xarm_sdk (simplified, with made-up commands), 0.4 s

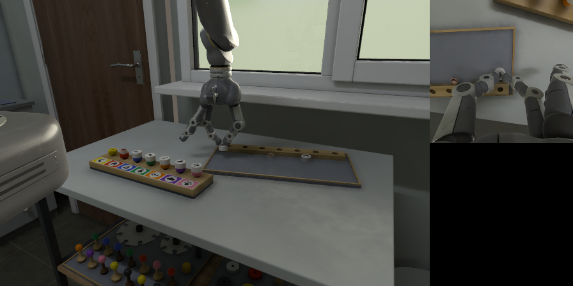R 652 -153 72, 0 0 -100, 7 100 0, 4, tips 0 -16 176, 30 110 169, 0 11 178, -30 112 167. Base. Camera -116 -360 351, 90 27 -35, 28 -96 -2
arm.set_servo_cartesian([651.6, -153.3, 71.5, -179.8, 0.1, 176.1])
arm.set_gripper_position(22)
arm.move_thumb(0.0, -15.8, 176.1)
arm.move_index(30.3, 110.3, 168.7)
arm.move_middle(0.0, 11.3, 178.4)
arm.move_ring(-30.3, 112.3, 166.7)
base.move(0.0, 0.0, 0.0)

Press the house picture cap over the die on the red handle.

arm.set_servo_cartesian([612.9, -56.9, 87.4, -179.9, -0.2, 176.2])
arm.set_gripper_position(0)
arm.move_thumb(0.0, 18.1, 156.3)
arm.move_index(30.3, 108.1, 170.5)
arm.move_middle(0.0, -37.6, 142.4)
arm.move_ring(-30.3, 99.2, 174.8)
base.move(0.2, 0.0, 0.0)
